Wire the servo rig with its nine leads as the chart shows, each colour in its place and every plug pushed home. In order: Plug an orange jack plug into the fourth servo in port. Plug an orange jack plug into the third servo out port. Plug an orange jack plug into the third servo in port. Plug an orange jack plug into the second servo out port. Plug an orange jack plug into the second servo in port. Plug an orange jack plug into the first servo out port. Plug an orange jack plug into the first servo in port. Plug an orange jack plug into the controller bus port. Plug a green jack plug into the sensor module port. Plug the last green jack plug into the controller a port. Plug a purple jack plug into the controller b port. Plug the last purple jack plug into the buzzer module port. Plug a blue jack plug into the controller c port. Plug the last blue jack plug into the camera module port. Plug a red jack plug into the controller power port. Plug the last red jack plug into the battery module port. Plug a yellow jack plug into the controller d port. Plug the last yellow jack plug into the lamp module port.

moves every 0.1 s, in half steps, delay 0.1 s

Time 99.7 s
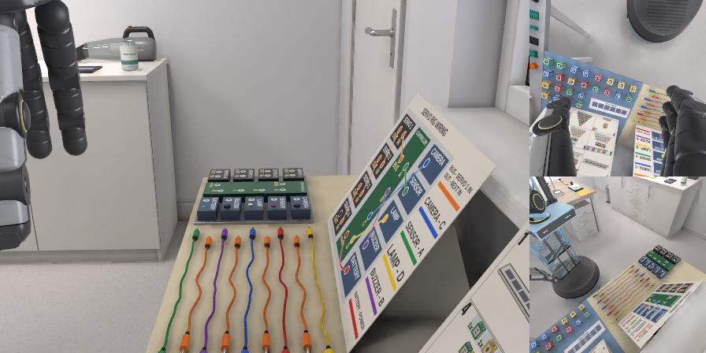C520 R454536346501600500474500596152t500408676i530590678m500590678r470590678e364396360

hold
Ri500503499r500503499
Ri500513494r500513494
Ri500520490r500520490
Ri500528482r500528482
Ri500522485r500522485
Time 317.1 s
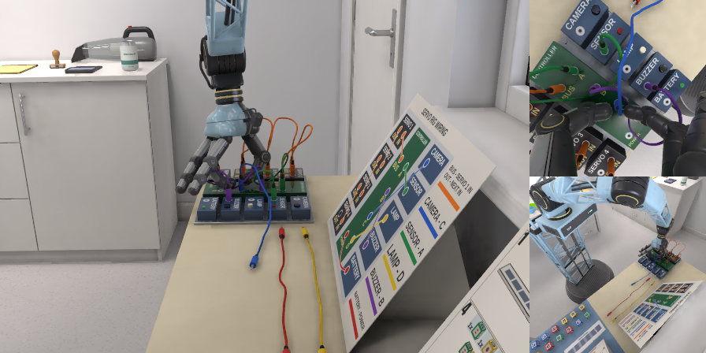C520 R481608535510597479418496443017t500479658i530625657m500520660r470624657e478462465

R498444499m500498500
R498416499m500497500
R504400493502502501500
R509412460503514503500
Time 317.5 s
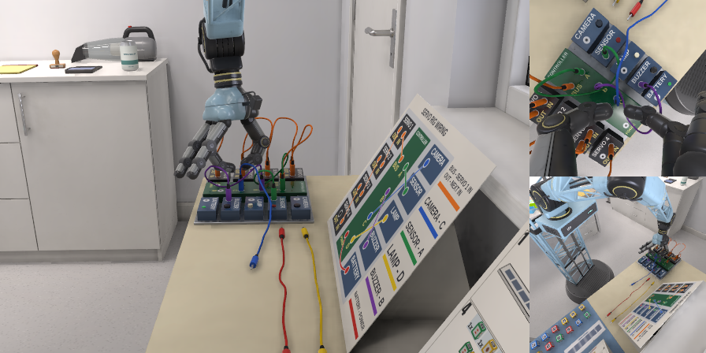C520 R481597534510597480418496443015t500480658i530625657m500519661r470624657e477454462

R513438421507526504500
R518474388509536505500e509458383
R521500372510542506500
R521514367512544505500
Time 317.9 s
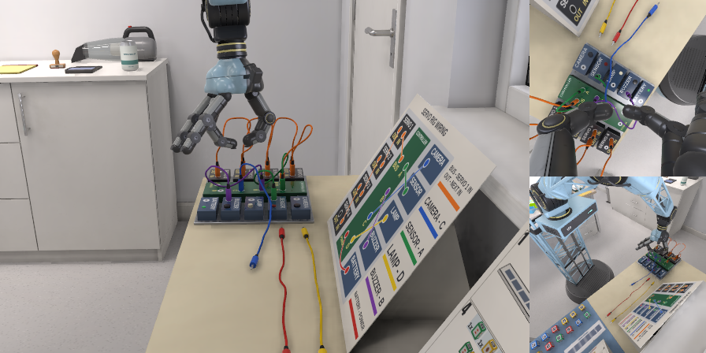C520 R483583520506598483410498457014t500480658i530625657m500518660r470624657e476441445

R521514367513544503500
R521512367513544503500
R521516367513544503500e486486373
R519520371513542501500e480490379
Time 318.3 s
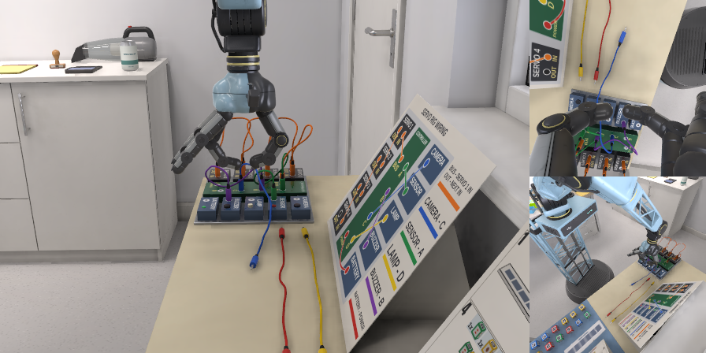C520 R487586493499600492401498488014t500480658i530625657m500518660r470624657e475435419

R517530377511538499500e481498394
R512556404508528499500e497520431
R507578437504516498500e513542469
R502578467500506500500
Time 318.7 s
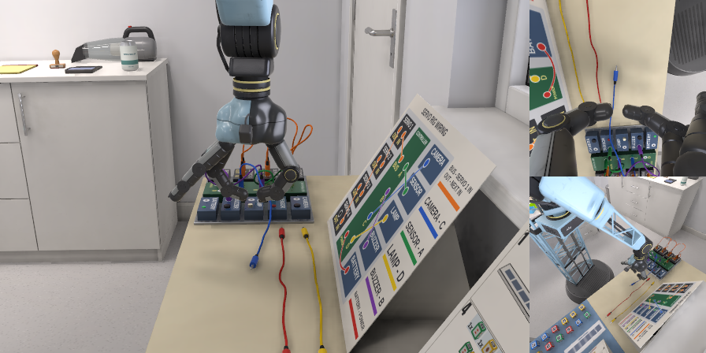C520 R491593468498600500401498515014t500480658i530625657m500517660r470624657e472436398

R500560484
R498532493
R498512499
hold
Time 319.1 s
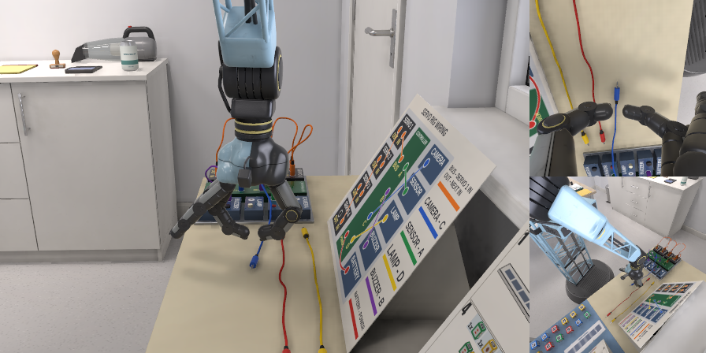C520 R491606464498600501402498518014t500480658i530625657m500517660r470624657e476444397

hold
R500518500
R498536499
R498546499
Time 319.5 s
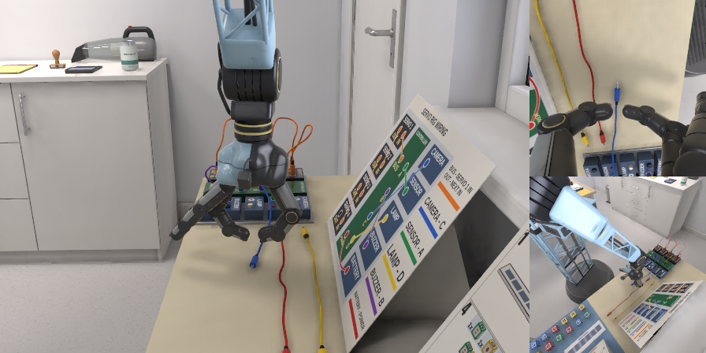C520 R491609464498600501402498517014t500480658i530625657m500517660r470624657e477447399

R500546500500500497500
R498536499
R499524502
R500510500
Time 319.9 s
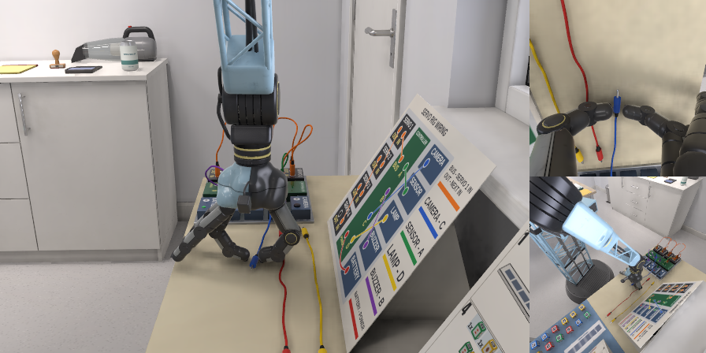C520 R491617464499600501402499517014t500480658i530625657m500517660r470624657e479452401

hold
R500504500
Rt500499500m500499500
Rt500502499i500497502m500494498r500498502
Rt500508496i500493506m500485492r500493506
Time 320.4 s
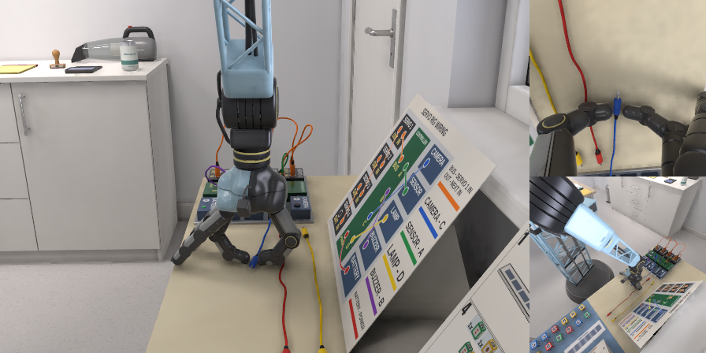C520 R491618464499600501402499517013t500481657i530625657m500517660r470624657e479452401

Rt500515492i500493506m500477485
Rt500517491i500492506m500476484r500492506
Ri500492506m500477486r500492506
R501500498500500500500t500516492i500492506m500476485r500492506
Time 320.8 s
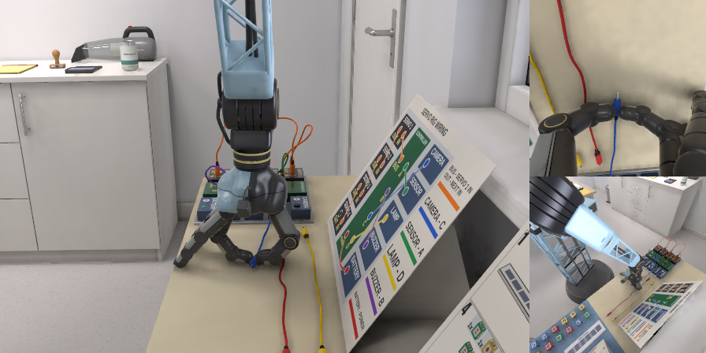C520 R490618464498600501402498517003t500485655i530619662m500511657r470619662e479453401

R503498500t500516491i500492506m500474483r500492506
R502480501t500517491i500492505r500492506
R498460506503496497500i500492505m500473481r500492505
R475450513508476499500t500516490i500492505r500492505
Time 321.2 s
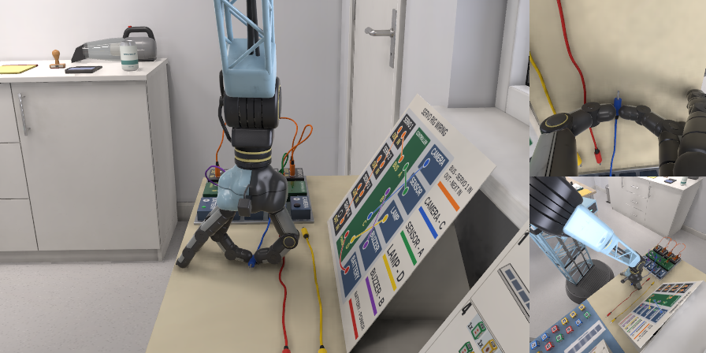C520 R490616464498600501402497517002t500486656i530613666m500511659r470613666e479452400

R448454521516454503500i500492505r500492505e480474456
R433472522522442506500i500492505r500492505
R429488523523440510500i500492504r500492505
R429496523522440511500i500491504r500494503e495548432
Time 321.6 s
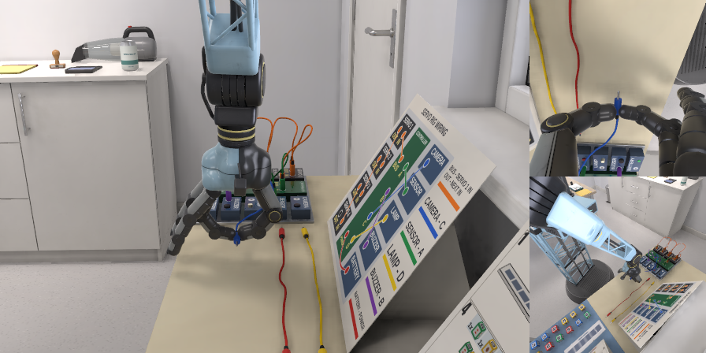C520 R482607468495599510401496489002t500486657i530603672m500512659r470604672e475446393

R432498523519442514500e498564429
R433498522518444516500e499572438
R432498523515442519500r500498501
R430496526514440520500
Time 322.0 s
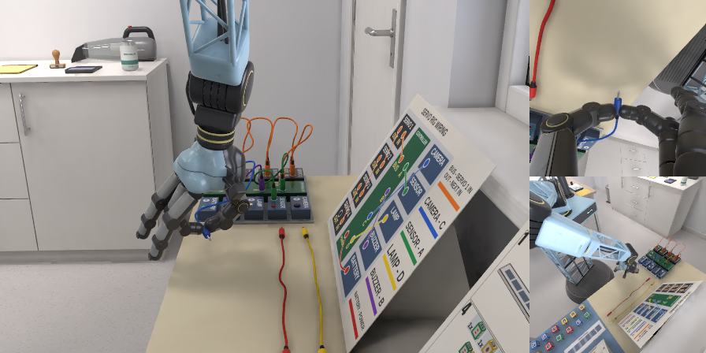C520 R467606473480596518415493448002t500486657i530595676m500512659r470597675e475457381

R427496526513436525500
R423498528510432528500
R426504533508428531500
R449518540506432532500
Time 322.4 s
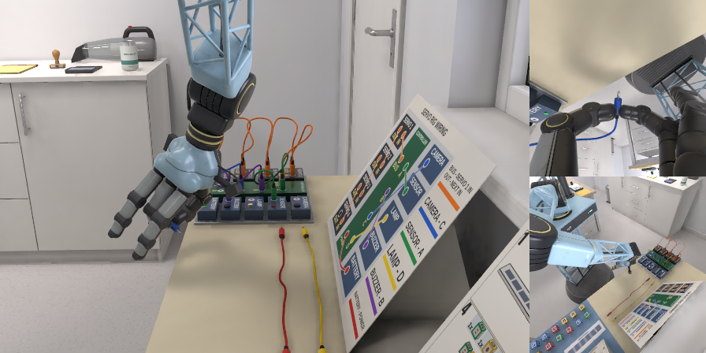C520 R451605478458590512450488414002t500486657i530595676m500512659r470596676e477473379

R479530543504442532500
R504536535502458525500
R513532527500472518500
R511520515499486510500
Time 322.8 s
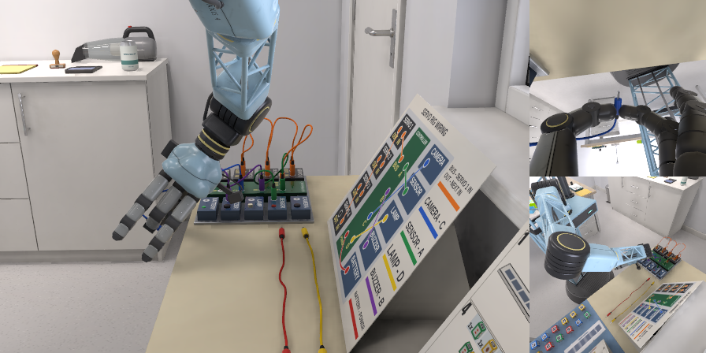C520 R446611486437578492495485401002t500486657i530595676m500512659r470596676e484495397

hold
hold
hold
Ri500509496r500510494
